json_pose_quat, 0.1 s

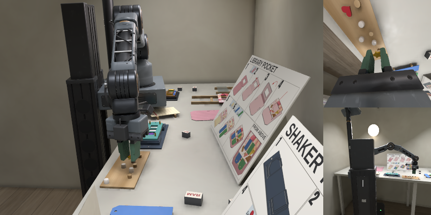R 54 -599 65, 1 -1 -100, 93 -37 1, 19. Base. Camera 120 -1320 401, 3 96 -28, 100 -5 -5
{"arm": {"position": [0.054, -0.599, 0.065], "rotation": [0.006, 0.828, 0.561, 0.002], "gripper": 0.019}, "base": [0.000, 0.000, 0.000]}

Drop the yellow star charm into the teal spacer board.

{"arm": {"position": [0.065, -0.548, 0.085], "rotation": [0.002, 0.852, 0.524, 0.002], "gripper": 0.016}}
